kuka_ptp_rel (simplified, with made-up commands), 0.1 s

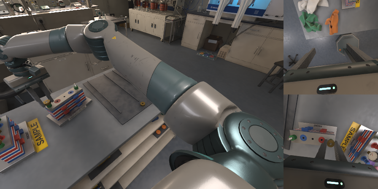R joints 101 6 -106 59 107 -83 36, 734 -8 138, 0 0 -100, -26 97 0, 29. L joints 136 68 -94 120 -53 113 -120, 385 379 380, -1 -1 -100, 0 -100 1, 128. Torso joints 699. Base. Head -43 42. Camera 117 -54 570, 53 -51 -67, -69 -73 0

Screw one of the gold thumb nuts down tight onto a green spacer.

R: PTP_REL {A1 0.61, A2 -0.31, A3 -1.38, A4 -0.22, A5 1.31, A6 0.70, A7 11.15}
R: GRIP(15.0)
L: PTP_REL {A1 0.01, A2 -0.03, A3 0.00, A4 -0.07, A5 0.01, A6 0.03, A7 -0.03}
